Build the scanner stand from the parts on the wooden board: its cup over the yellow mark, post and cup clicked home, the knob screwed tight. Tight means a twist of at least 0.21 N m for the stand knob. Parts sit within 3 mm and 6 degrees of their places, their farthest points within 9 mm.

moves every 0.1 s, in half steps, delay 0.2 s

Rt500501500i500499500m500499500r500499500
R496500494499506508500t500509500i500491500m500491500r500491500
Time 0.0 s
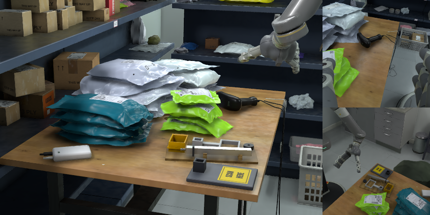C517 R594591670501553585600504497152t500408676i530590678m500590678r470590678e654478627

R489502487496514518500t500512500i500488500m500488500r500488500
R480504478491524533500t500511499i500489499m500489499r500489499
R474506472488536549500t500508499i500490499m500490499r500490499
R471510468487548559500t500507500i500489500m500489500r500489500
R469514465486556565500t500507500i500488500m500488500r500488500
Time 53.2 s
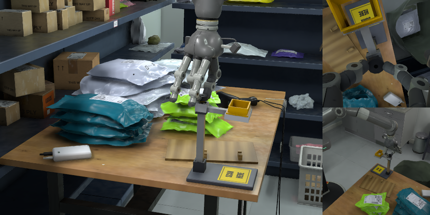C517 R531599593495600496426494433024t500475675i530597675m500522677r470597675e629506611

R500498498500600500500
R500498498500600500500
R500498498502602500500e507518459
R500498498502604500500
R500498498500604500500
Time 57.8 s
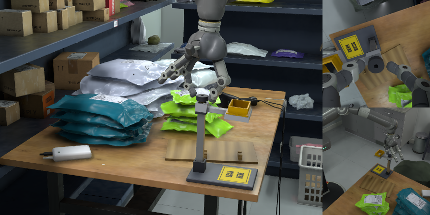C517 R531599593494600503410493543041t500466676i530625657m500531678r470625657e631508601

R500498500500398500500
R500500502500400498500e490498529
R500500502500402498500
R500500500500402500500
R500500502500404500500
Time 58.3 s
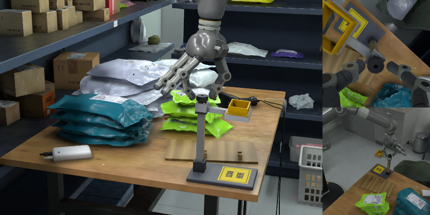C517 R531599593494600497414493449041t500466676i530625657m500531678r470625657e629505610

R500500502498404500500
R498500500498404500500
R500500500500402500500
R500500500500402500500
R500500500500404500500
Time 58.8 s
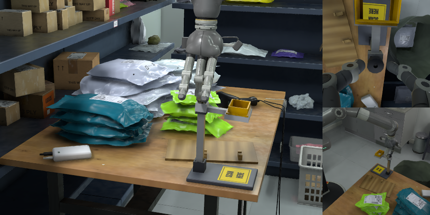C517 R531599593499600493491493401041t500466676i530625657m500531678r470625657e625508618

R500500500500404500500
R500500500500404500500
R500500500500414500500
R500500500500430500500
R500500500500458500500
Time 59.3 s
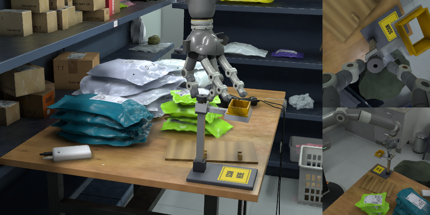C517 R531599593505600495574493433041t500466676i530625657m500531678r470625657e622514621

hold
hold
Rt500502500m500498500
Rt500511500m500490500
Rt500507498i500498502m500490497r500499501
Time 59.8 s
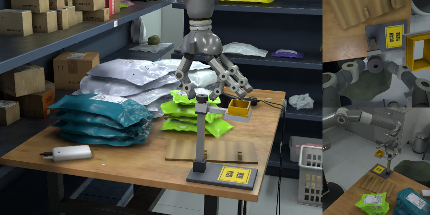C517 R531599593506600496589493455041t500466676i530625657m500530678r470625657e621515621

Rt500502500i500501500m500498500r500500499
Rt500502500m500498500
R500498500500506500500t500514496i500496504m500481494r500498502
R500498500500528500500t500525491i500493506m500464484r500497503
R502500500500554500500t500530487i500491507m500458477r500494505
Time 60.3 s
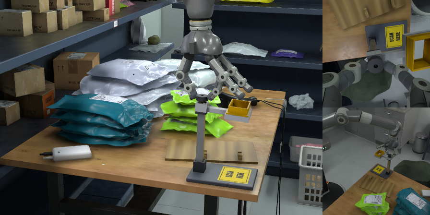C517 R531599593506600496588493453027t500473676i530624658m500523678r470621661e621515621

R502500500500574500500i500491507r500492506
R502498500500588500500t500529487i500494505m500458478r500491507e513482485
R500498500500594500500i500497502r500493505
R502498500500596500500r500494504
R502498500500596500500
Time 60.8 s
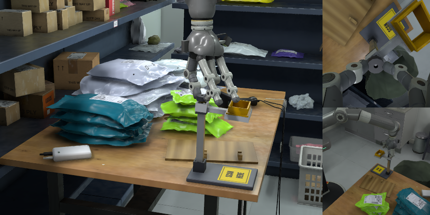C517 R531599593502600494535493407024t500474675i530610669m500522677r470611668e624511618

R502498500500594500500i500497502r500497502
R502498500500594500500i500496502r500496502
R500498500500596500500
R500498500500596500500
R502498500500596502500i500495502r500496502
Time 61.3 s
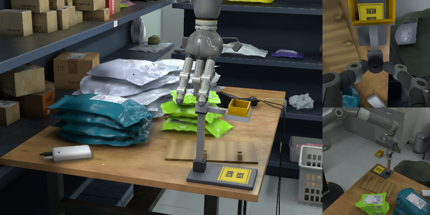C517 R531599593496600494446493416024t500474675i530605672m500522677r470604672e628506614

R500498500502598502500
R500498500500600500500i500494503r500495502e511504459
R500498500500600500500i500494503r500496502
R500498500500600500500
R500498500500602500500i500496502r500496502
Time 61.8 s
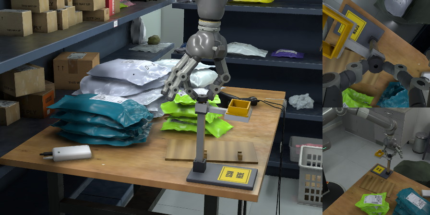C517 R531599593493600500400493495024t500474675i530599675m500522677r470599675e631506604

R500498500502604500500
R500498500502604500500
R500498500500604502500
R500498500500606502500
R500498500500608500500
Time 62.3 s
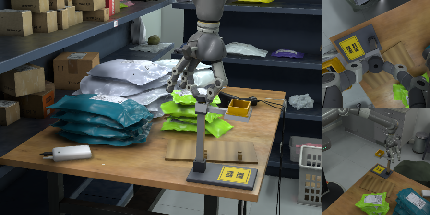C517 R531599593496600506442493581024t500474675i530595676m500522677r470595676e630512596

R500498500500610500500
R500498502500610500500
R500498502500608500500e485538491
R500498502500608500500
R500498502500610500500
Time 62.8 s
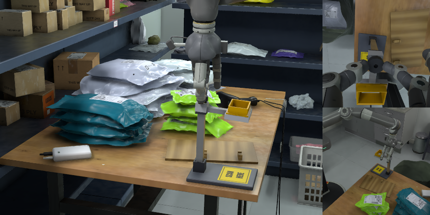C517 R531599593504600506542493590024t500474675i530595676m500522677r470595676e627522593

R500498502500610500500
R500498502500610500500
R500498502500608500500
R502498502500604500500
R502498500502598500500
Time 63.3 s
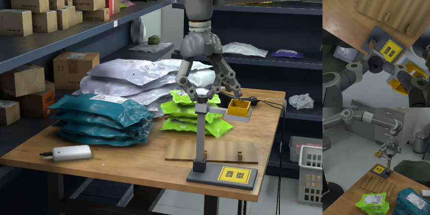C517 R531599593507600500599493508024t500474675i530595676m500522677r470595676e625528592

R500498500502578500500
R500498500500554502500
R502498502500526502500
R502498500500506500500
hold
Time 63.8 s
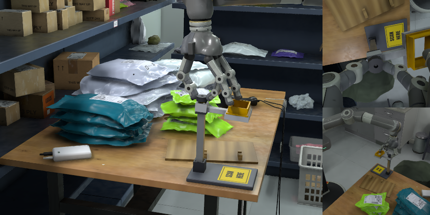C517 R531599593506600496585493447024t500474675i530595676m500522677r470595676e626529589

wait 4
R502496500
hold
hold
Rt500519493m500471488
R502496500500502500500t500505499m500493498
Rt500499500m500501500
R502498500500496500500t500498500m500502500
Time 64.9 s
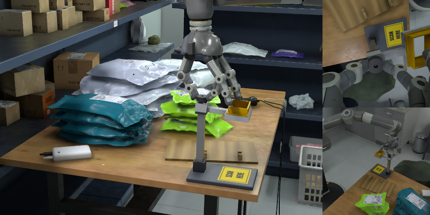C517 R531599593506600496585493447025t500474675i530595676m500522677r470595676e626529590

R502498500500472500500t500497500m500503500
R500498500500444500500t500496500i500504498m500506500r500504498
R500500500500418500500t500495499i500516491m500506500r500516491
R500500500500402500500t500495499i500517491r500520488e499496506
R500498500500396500500t500498500i500516490r500520487
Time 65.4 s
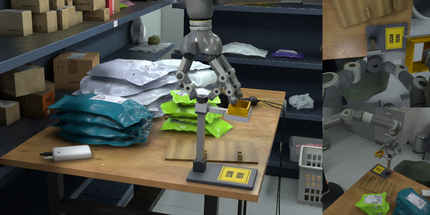C517 R531599593507600498596493474035t500469676i530596676m500527678r470597676e625528591

R502500500500394500500i500515489r500515489
R502500502500392500500i500512491m500501500r500510492
R502500500500392500500i500510492r500507495
R500498500500394500500
R500498500500394500500
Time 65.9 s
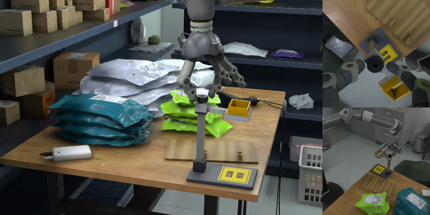C517 R531599593505600505572493569041t500466676i530621660m500531678r470622660e627523592

R500498502500394500500
R502498502500394500500r500501499
R502500500500394500500
R500500500500394500500e511472511
R500500500500392500500
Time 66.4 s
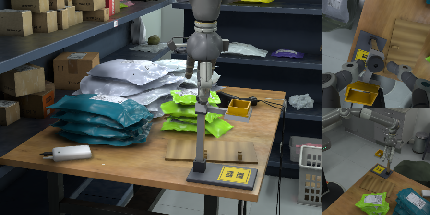C517 R531599593499600507477493597041t500466676i530624658m500531678r470623658e630514595

R500498500500394500500
R500498502500396500500
R502500502500398500500
R500498502500398500500
R500498502500398500500
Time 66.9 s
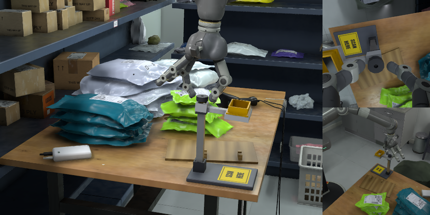C517 R531599593493600503405493531041t500466676i530624657m500531678r470623658e631507602

R500500502500400500500
R500500500500402498500
R500498500500402498500
R500500500500404500500e488506525
R500500502498404500500
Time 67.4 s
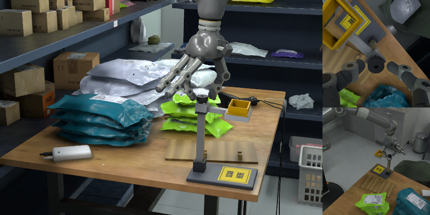C517 R531599593495600496422494438041t500466676i530624657m500531678r470623658e629505612

R500500500500402498500
R500500502500402498500
R500502500500404500500
R500500500500404500500
R500500500500404500500
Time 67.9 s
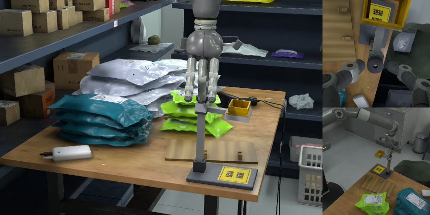C517 R531599593501600493504493400041t500466676i530624657m500531678r470623658e625509618

R498500500500404500500
R500500500500414498500
R502500500500430498500
R500500500500458500500
hold
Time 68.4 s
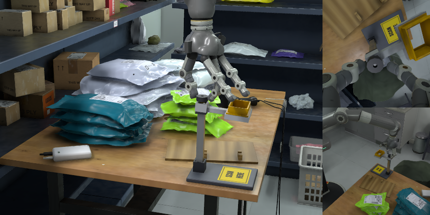C517 R531599593506600496579493439041t500466676i530624657m500531678r470623658e621515620

hold
hold
R500500500500500500500
Rt500502500m500498500
Rt500511500m500490500
Rt500505499i500499501m500492498r500501499
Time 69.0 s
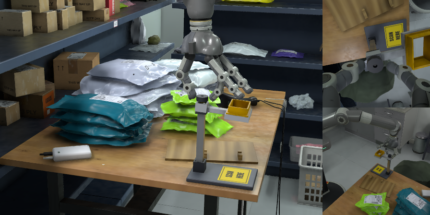C517 R531599593506600497586493450041t500466676i530624657m500531678r470623658e621515620

R500498502500502500500t500501500i500501499m500499500
Rt500499500m500496501
Rt500511497i500499501m500486496r500500499
R500500500500502500500t500522492i500494505m500469487r500497502
R500500500500524500500t500531487i500493506m500459477r500494505
